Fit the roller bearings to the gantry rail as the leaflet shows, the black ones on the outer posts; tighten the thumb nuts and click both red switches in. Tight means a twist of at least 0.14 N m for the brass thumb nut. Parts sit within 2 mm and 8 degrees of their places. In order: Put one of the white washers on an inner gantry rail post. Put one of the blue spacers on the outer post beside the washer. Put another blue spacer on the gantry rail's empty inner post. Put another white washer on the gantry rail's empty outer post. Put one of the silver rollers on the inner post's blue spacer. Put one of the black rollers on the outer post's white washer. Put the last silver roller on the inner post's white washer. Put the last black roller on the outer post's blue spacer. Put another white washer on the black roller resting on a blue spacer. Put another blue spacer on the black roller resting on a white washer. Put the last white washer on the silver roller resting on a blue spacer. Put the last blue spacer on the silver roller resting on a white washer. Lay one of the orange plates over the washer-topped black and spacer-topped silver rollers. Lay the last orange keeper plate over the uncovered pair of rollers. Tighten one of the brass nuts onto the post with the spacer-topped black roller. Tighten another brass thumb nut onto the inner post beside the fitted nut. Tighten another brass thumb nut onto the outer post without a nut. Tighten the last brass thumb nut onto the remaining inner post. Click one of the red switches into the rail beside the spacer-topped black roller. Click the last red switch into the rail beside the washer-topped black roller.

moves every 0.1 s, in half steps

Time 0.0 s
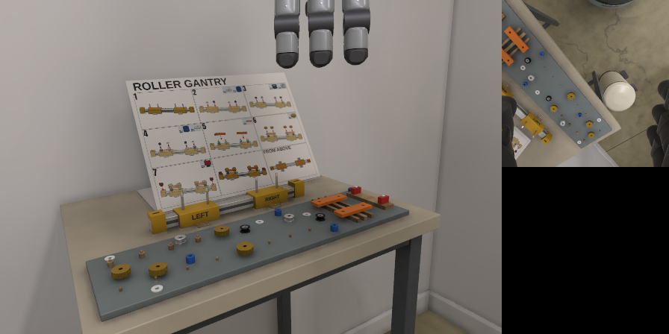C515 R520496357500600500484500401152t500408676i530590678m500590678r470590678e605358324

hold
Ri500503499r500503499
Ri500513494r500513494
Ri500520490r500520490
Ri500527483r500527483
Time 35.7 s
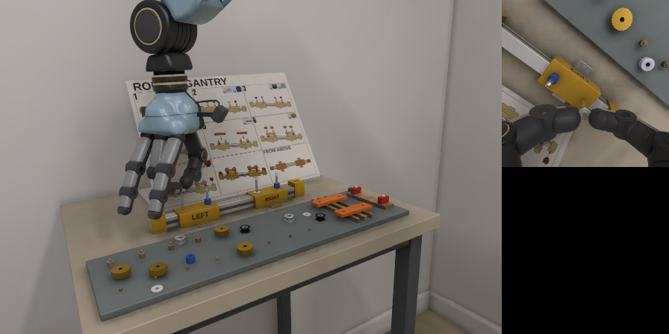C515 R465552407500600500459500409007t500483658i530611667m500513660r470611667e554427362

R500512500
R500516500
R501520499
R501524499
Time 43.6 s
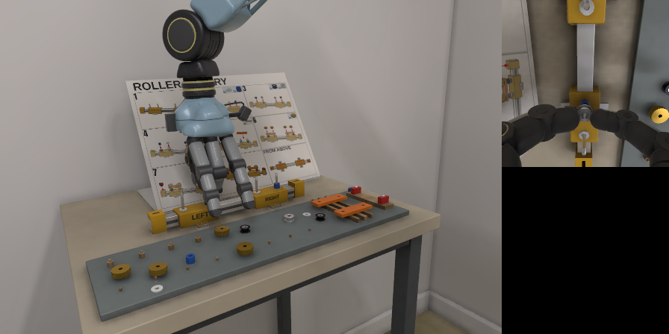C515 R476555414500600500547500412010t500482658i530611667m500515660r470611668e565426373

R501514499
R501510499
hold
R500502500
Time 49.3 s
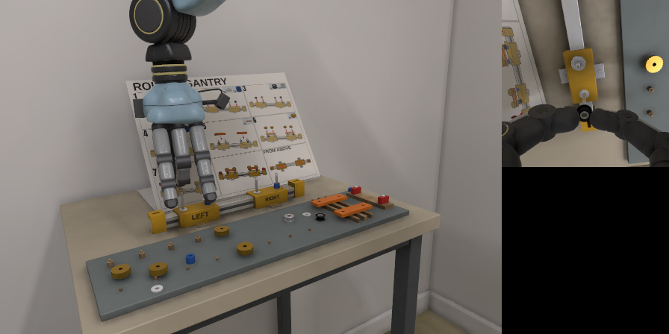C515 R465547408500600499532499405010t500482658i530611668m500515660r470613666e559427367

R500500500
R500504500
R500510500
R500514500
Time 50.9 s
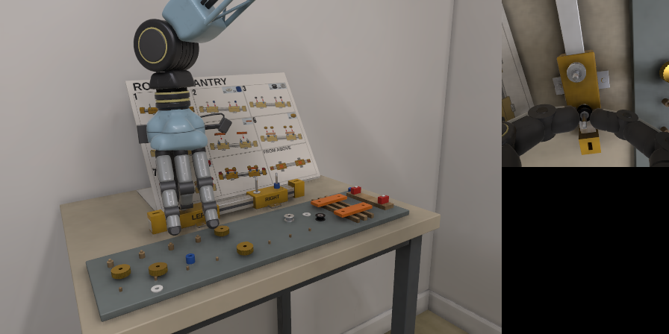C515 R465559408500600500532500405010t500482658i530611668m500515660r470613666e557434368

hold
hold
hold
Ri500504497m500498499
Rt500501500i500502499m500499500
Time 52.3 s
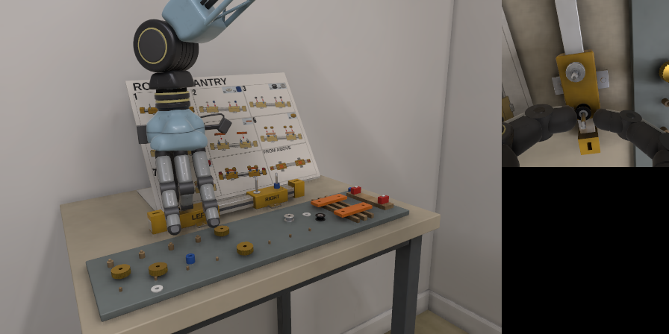C515 R465557407500600500532500405016t500479658i530620661m500518660r470618663e557433368

R530448497500498500500i500504496
R560462493500496500500i500504496r500504496
R582484491500494500500i500503497r500501499
R594504489500492500500r500501499
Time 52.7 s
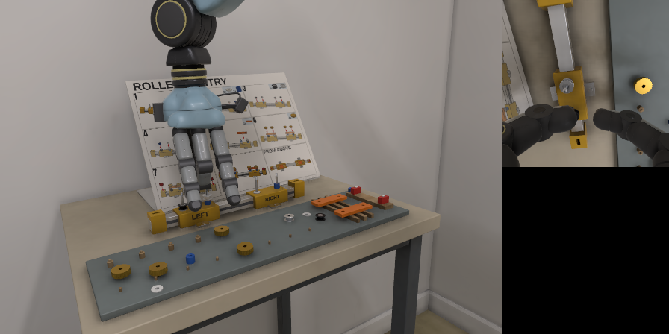C515 R475549406499600500535501406016t500479658i530620661m500518660r470623659e565419368

R598516488499492499500r500503497
R599516486499492499500i500503497r500503497
R601514488499492499500i500503497
R598514488499492499500i500503497
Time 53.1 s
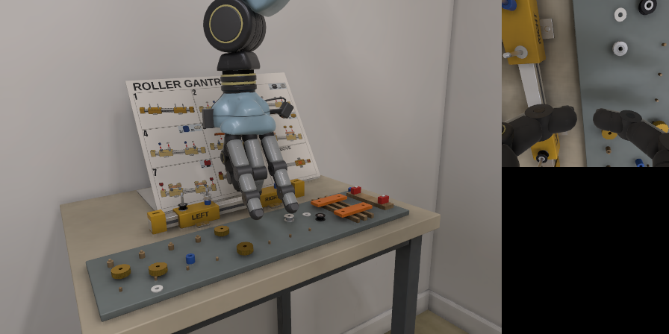C515 R496553403499600501541501409016t500479658i530618663m500518660r470622659e576407371

R590518487499492499500i500503497
R578520490499494499500
R553522495
R527524497499498499500
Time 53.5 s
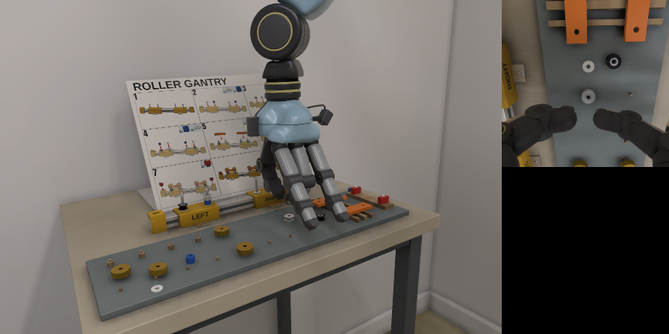C515 R512557401500600500545500410016t500479658i530616665m500518660r470622659e583402372

R509518497i500506495
hold
Ri500505496
Ri500505496
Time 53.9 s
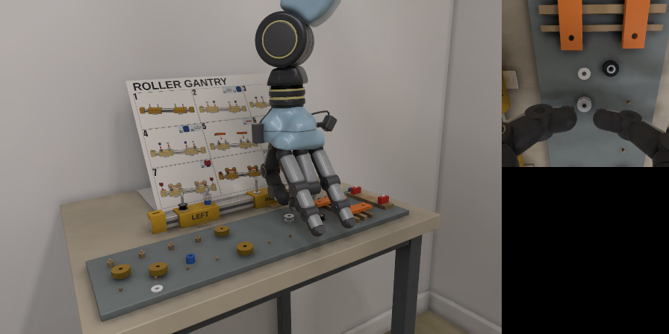C515 R513559401500600500545500411016t500479658i530618663m500518660r470622659e582403373

R499502501i500505496
R500510500i500505496
R501520499
R500524500
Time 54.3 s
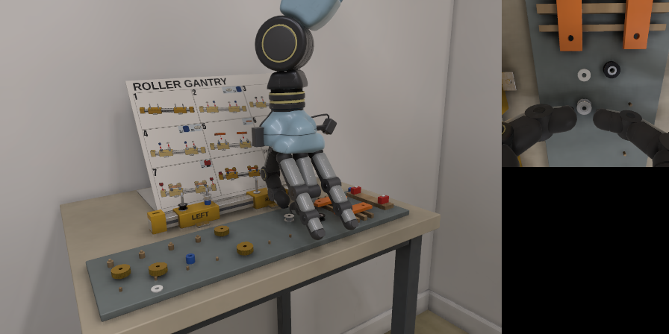C515 R514562401500600500545500411016t500479658i530623658m500518660r470622659e582404374

R500520500i500502498
R500510500
R500504500
hold
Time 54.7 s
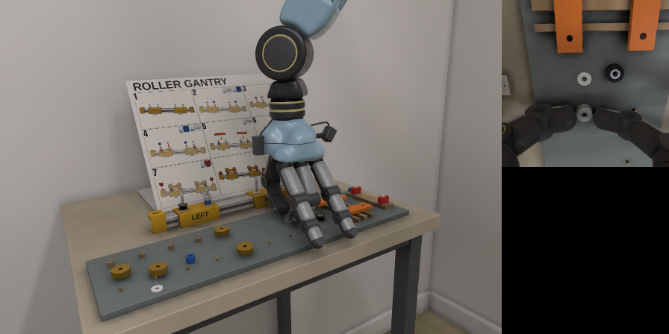C515 R513564401500600500545500411016t500479658i530623659m500518660r470622659e581406374

hold
Rt500502500i500502498m500498500r500502498
Rt500505500m500495500
Rt500505500m500495500
Rt500505500m500495500r500503497
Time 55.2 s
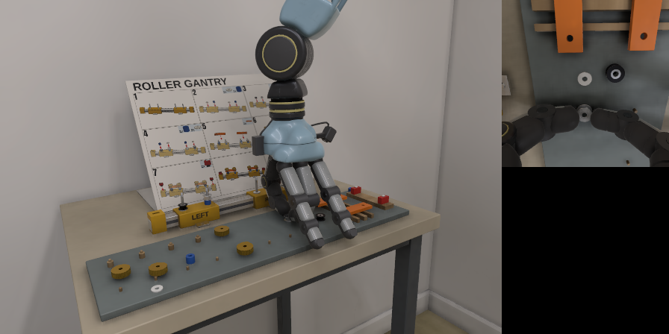C515 R513564401500600500545500411010t500482658i530622659m500515661r470621660e580406374

Rt500500499m500498499
Rt500501498i500499500m500496498r500501499
R500498500i500498502r500499501
R500480503t500503498i500497502r500498502
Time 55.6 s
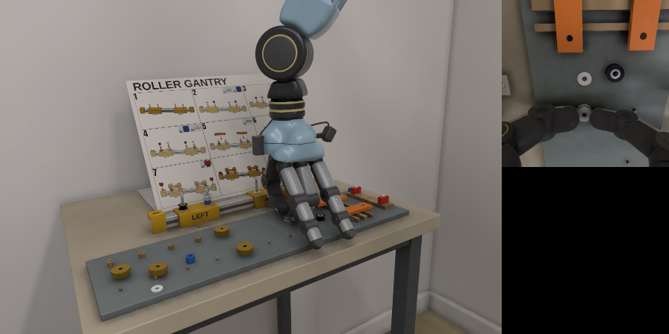C515 R513564401500600500545500411010t500481658i530619662m500514660r470620662e581406374

R494460511i500499501r500498501
R481448535
R468450560t500502499r500498501
R459458577i500501499m500496498r500494504
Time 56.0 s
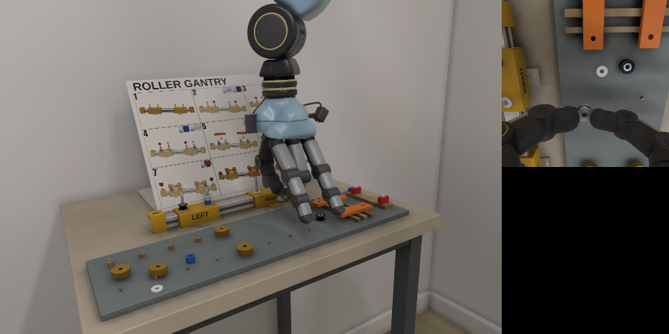C515 R510555408500600500545500411010t500482658i530617664m500515661r470617663e583404375

R458464581
R459468574
R465474565i500498501r500498502
R474486549
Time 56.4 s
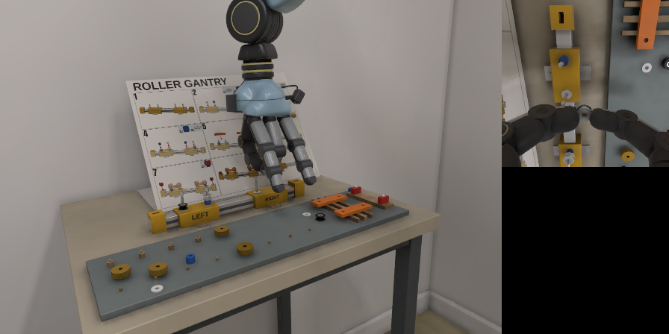C515 R502548424500600499545499411010t500482658i530616664m500515660r470612667e583411380

R483498532i500496502
R491502514i500496503
Rr500500499
hold
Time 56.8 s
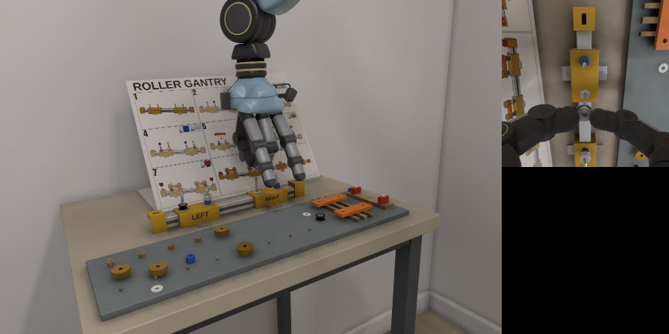C515 R499547428500600499545499411010t500482658i530612667m500515660r470611668e582415381

hold
R501506499
R501512499r500500501
R501514499
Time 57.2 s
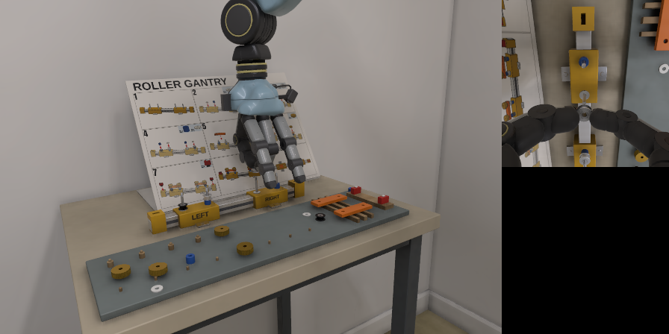C515 R499549428500600500545500411010t500482658i530611668m500515660r470611667e582415381

R500512500
R500512500
R500512500r500501499
R500514500
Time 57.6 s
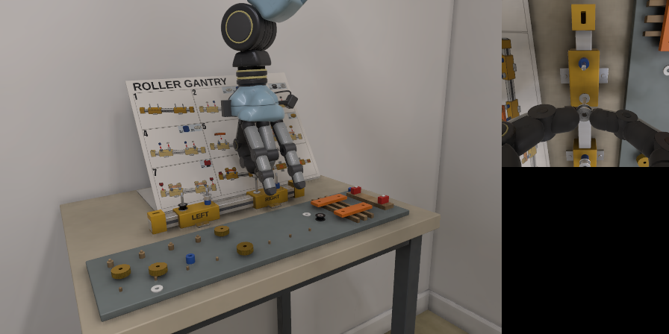C515 R499551428500600500545500411010t500482658i530611668m500515660r470611668e581416382

R501518499
R501522499r500499500
R500522500
R500520500
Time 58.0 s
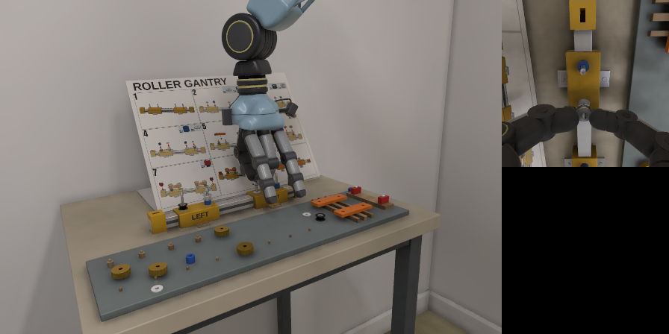C515 R499556428500600500545500411010t500481658i530611668m500514660r470610668e580419382

R500518500
R500514500
R500510500
hold
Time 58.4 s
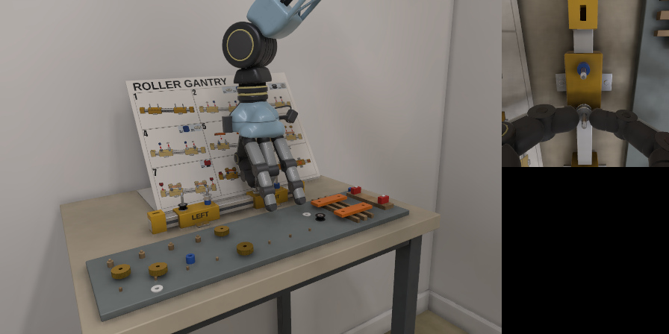C515 R499559428500600500545500411010t500481658i530611668m500514660r470610668e579421383

R500502500
hold
hold
Rt500502499m500497499
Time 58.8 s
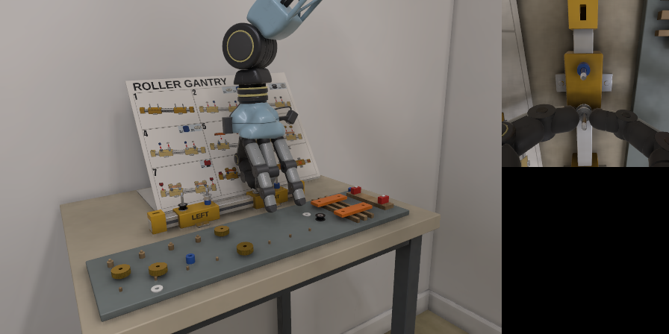C515 R499559428500600500545500411010t500481658i530611668m500514660r470610668e579421383

Rt500501500m500499500
Rt500499500m500501500
hold
Rt500498500m500502500
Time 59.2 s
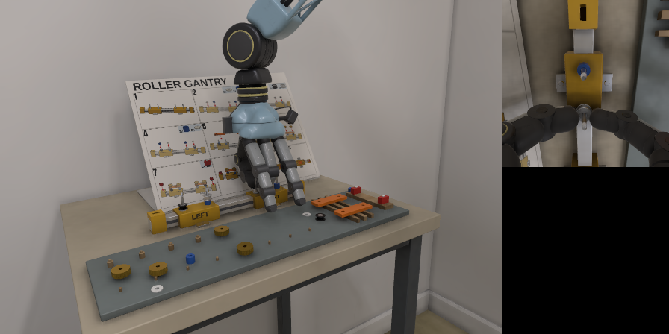C515 R499559428500600500545500411010t500481658i530611668m500515660r470610668e579421383

Rt500497500i500504497m500504500r500505497
Rt500499500i500509493r500509494
Ri500510492r500510492
R501496499i500509493r500508493
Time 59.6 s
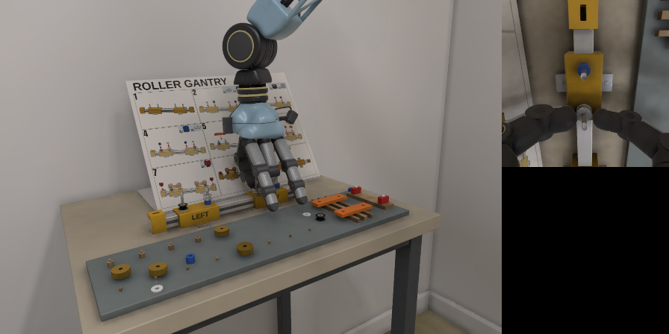C515 R499559428500600500545500411016t500479658i530618662m500518660r470618662e579421383

R501474499i500506495r500506495
R504452496
R521450478
R542464457i500501499
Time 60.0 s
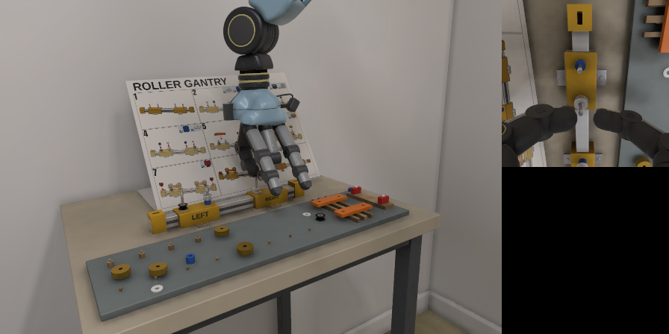C515 R501552426500600500545500411016t500479658i530624658m500519660r470624657e582415381

R560488441
R569508433e523442475
R572520430
R572520430
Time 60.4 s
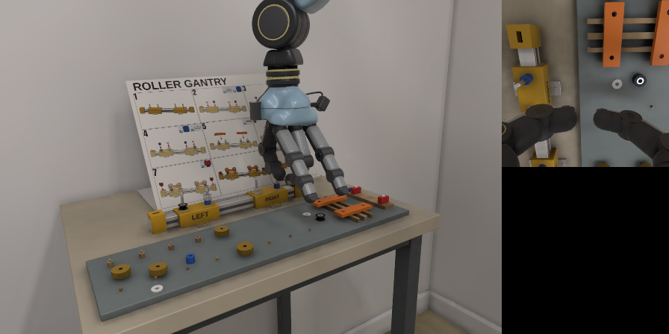C515 R515552412500600500545501411016t500479658i530624657m500519660r470624657e587402376

R569522436
R557524444
R537526463
R520526481
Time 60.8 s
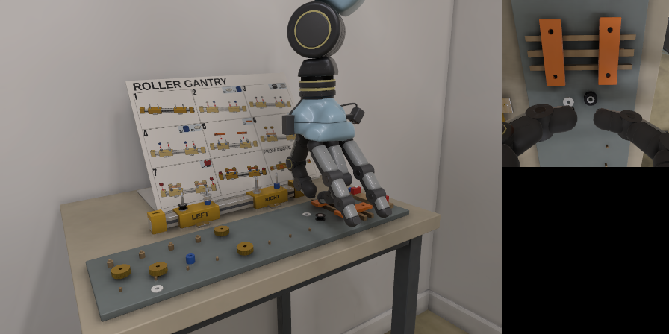C515 R526557402500600500545501411016t500479658i530624657m500519660r470624657e589396373

R507516493
hold
hold
hold
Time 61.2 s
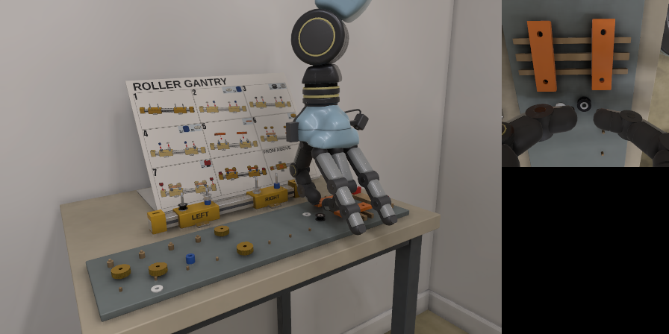C515 R527559400500600500545500411016t500479658i530624657m500519660r470624657e589397373

R500512500
R500522500
R500526500
R501518501
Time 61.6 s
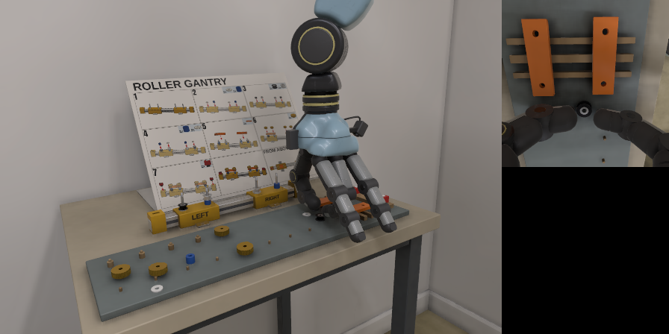C515 R527563400500600500545500411016t500479658i530624657m500519660r470624657e587400374

R503510500
hold
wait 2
R500500500t500504500m500496500
Rt500505500m500495500
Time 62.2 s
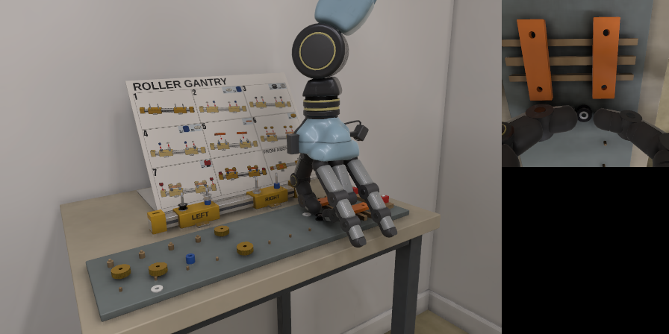C515 R528564400500600500545500411014t500480658i530624657m500518660r470624657e587401375

Rt500505500m500495500
Rt500504500m500494500
Rt500501498i500499501m500497498r500499501
Ri500494505m500496497r500494505
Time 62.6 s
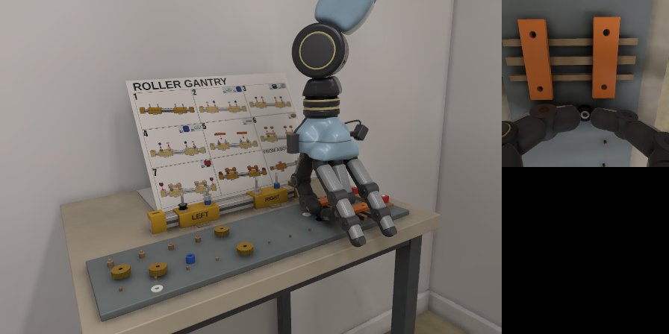C515 R527564400500600500545500411009t500482659i530624657m500515661r470624657e587400375

R498488504i500493506r500493506
R494462511500502500500i500492506m500497498r500492506
R483448532i500493506r500493505
R467450561i500494504m500498499r500494504
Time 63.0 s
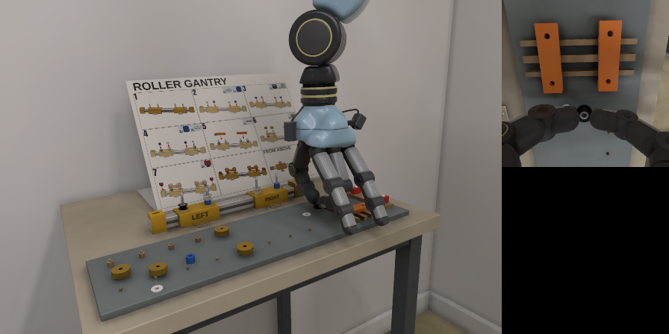C515 R526558403500600500544500410010t500482658i530616664m500515660r470615664e589398374

R455460586
R450466596i500499500r500497502
R452468592i500499501
R455470589
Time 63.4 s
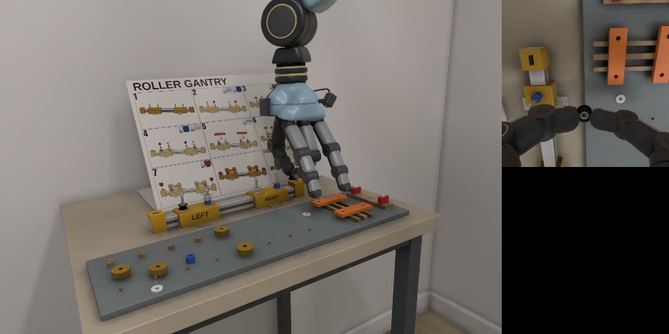C515 R516550422500600499544499410010t500482658i530612667m500515660r470611667e591405380

R462480574
R474492552
R485500528
hold
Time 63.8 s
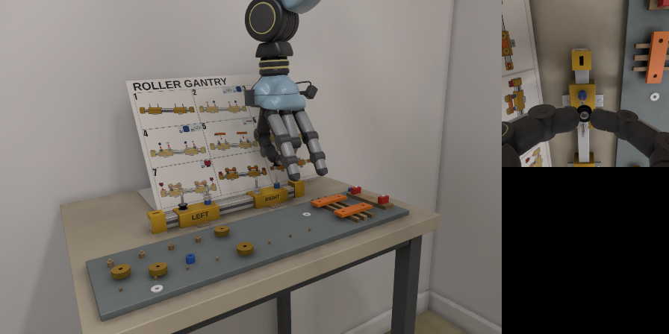C515 R510547434500600499544499410010t500482658i530611668m500515660r470611667e589412384

hold
hold
R500500500
R500504500
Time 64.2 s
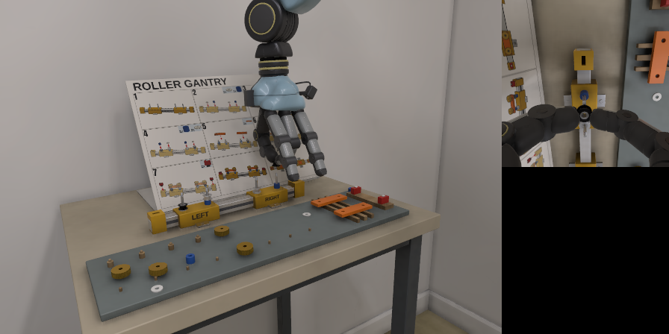C515 R510547434500600500544500410010t500482658i530611668m500515660r470611667e589412384

R500510500
R500514500
R500514500
R500512500
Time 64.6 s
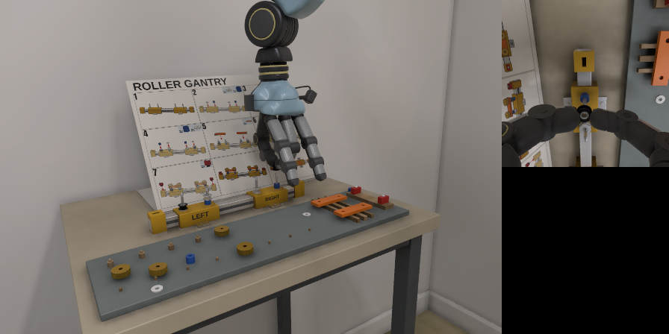C515 R510550434500600500544500410010t500482658i530611668m500515660r470611667e588413384

R501512499
R501514499
R501518499
R500518500
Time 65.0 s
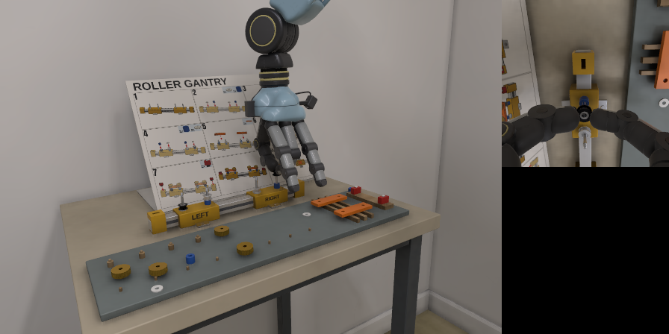C515 R510553434500600500544500410010t500482658i530611668m500515660r470611667e588415385

R500520500
R500516500
R500512500
R500508500
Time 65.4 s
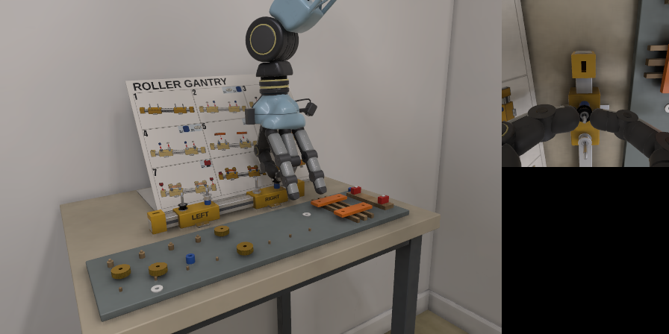C515 R510556434500600500544500410010t500482658i530611668m500515660r470611667e587417386

hold
hold
hold
hold
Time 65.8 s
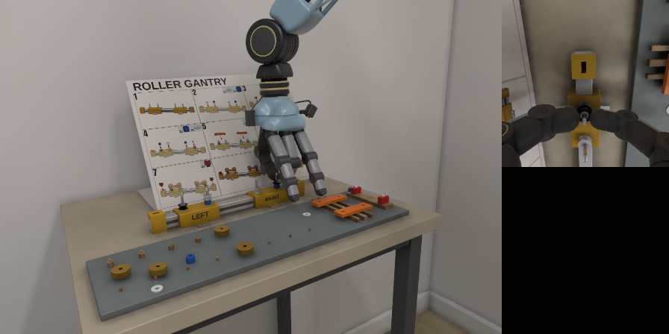C515 R510557434500600500544500410010t500482658i530611668m500515660r470611667e587417386

Rt500501500m500499500
Rt500499500m500501500
hold
Rt500498500m500502500
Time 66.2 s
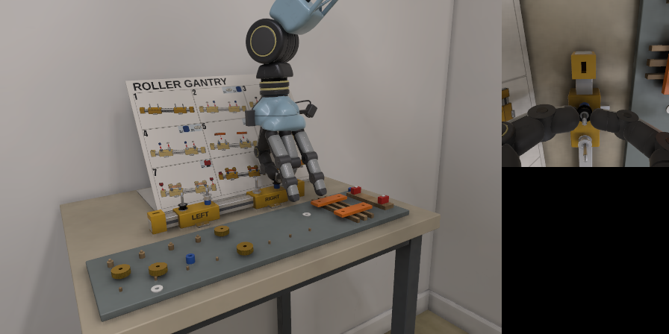C515 R510557434500600500544500410011t500481658i530611668m500515660r470611667e587417386

Rt500498500i500506495m500503500r500506496
Ri500510493r500510493
Ri500511492r500511492
R501496499i500508494r500507494
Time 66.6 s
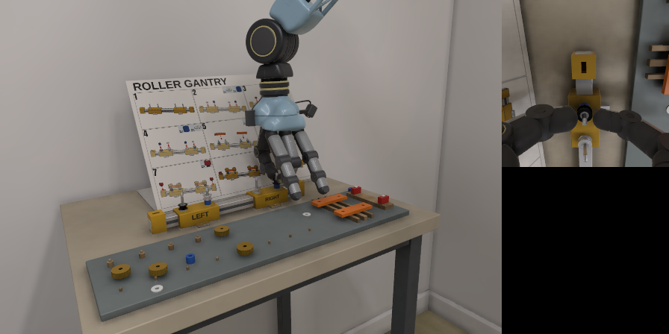C515 R510557434500600500544500410015t500480658i530620661m500518660r470620661e587417386

R501474499r500504496
R502454493i500502498
R515464464r500502498
R529490432
